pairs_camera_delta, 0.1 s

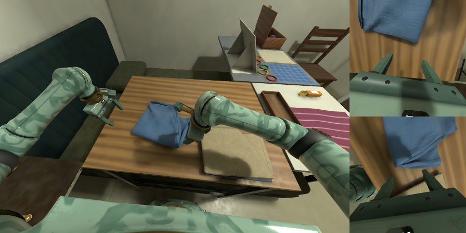R 58 67 487, -19 42 89, 28 -84 46, 76. L -271 -4 539, 23 52 82, -29 84 -46, 77. Base. Camera 1324, 0 -61 -79

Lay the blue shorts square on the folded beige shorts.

R: position x=-4 y=+0 z=+0 rotation rx=+0.0 ry=+0.2 rz=-0.2 | L: position x=+4 y=+2 z=-1 rotation rx=-0.1 ry=+0.0 rz=+0.0 grip=-3 | base forward=+0 left=+0 turn_left=+0.0
